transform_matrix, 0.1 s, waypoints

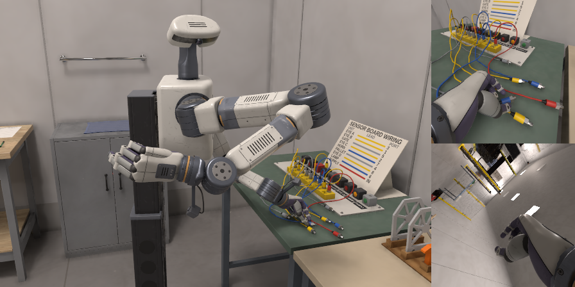R -99 -525 453, -76 60 25, -60 -79 8, 12, tips 15 28 125, 15 66 125, 6 44 74, -10 40 66, -22 39 59. L 498 -58 19, 54 -29 -79, -46 -89 0, 11, tips 15 -28 125, 15 -65 125, 6 -44 75, -10 -40 66, -22 -39 59. Base. Camera 58 -1311 710, 6 96 -29, 100 -7 0
right matrix: -0.247 -0.602 -0.759 -0.099 0.093 -0.795 0.600 -0.525 -0.965 0.078 0.252 0.453; gripper: 0.012; thumb: 0.015 0.028 0.125; index: 0.015 0.066 0.125; middle: 0.006 0.044 0.074; ring: -0.010 0.040 0.066; little: -0.022 0.039 0.059
left matrix: 0.701 -0.462 0.543 0.498 -0.363 -0.887 -0.286 -0.058 0.614 0.003 -0.789 0.019; gripper: 0.011; thumb: 0.015 -0.028 0.125; index: 0.015 -0.065 0.125; middle: 0.006 -0.044 0.075; ring: -0.010 -0.040 0.066; little: -0.022 -0.039 0.059
base: 0.000 0.000 0.000

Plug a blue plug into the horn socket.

right matrix: -0.247 -0.602 -0.759 -0.099 0.092 -0.795 0.600 -0.524 -0.965 0.078 0.252 0.452; middle: 0.006 0.044 0.073; little: -0.021 0.039 0.058
left matrix: 0.702 -0.463 0.541 0.498 -0.367 -0.886 -0.283 -0.057 0.611 0.000 -0.792 0.012; thumb: 0.015 -0.029 0.125; middle: 0.006 -0.044 0.074; ring: -0.010 -0.040 0.065; little: -0.021 -0.039 0.059
